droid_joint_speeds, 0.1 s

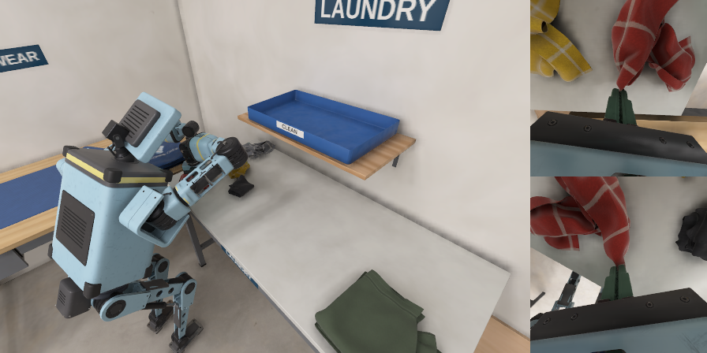R joints 147 23 -106 118 -73 75 54, 406 -59 77, 1 -1 -100, 58 -81 2, 2. L joints 122 24 -81 90 90 -99 -48, 541 93 72, -2 0 -100, -91 41 2, 2. Torso joints 321. Base. Camera -232 -961 860, 64 49 -59, 57 -82 -6

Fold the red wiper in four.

[0.23, 0.11, 0.16, -0.07, 0.31, 0.21, -0.70, 0.96, 0.21, 0.08, 0.12, 0.16, 0.08, -0.14, 0.35, 1.00, -0.001, 0.000, 0.000, 0.00]
